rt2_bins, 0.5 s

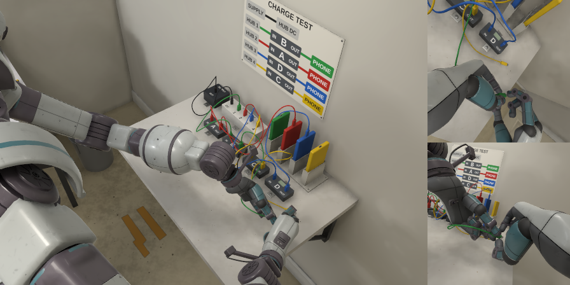R 601 -319 868, 50 42 -76, 82 6 57, 11, tips 24 36 133, 26 80 135, 9 55 92. L 589 -296 876, 1 -93 -38, -48 -33 81, 0, tips 25 -44 153, 25 -72 155, 9 -54 82. Base. Camera 73 -696 1882, 41 55 -73, 80 -60 0

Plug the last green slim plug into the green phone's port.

0 121 110 147 112 152 119 232 128 128 128 128 128 128 128 128 128 128 128 128 128 128 128 255 128 128 128 128 128 128 128 128 128 128 128 128
